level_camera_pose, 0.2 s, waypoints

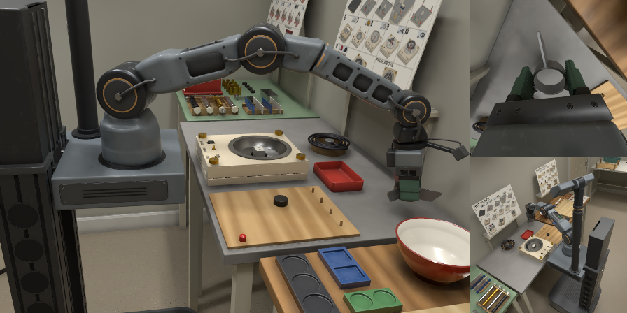R 419 428 850, 19 98 -9, -44 0 -90, 55. Base. Camera 501, 2 40 92, 100 -5 0
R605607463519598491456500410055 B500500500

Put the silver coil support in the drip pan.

R595601470519598493464500407046
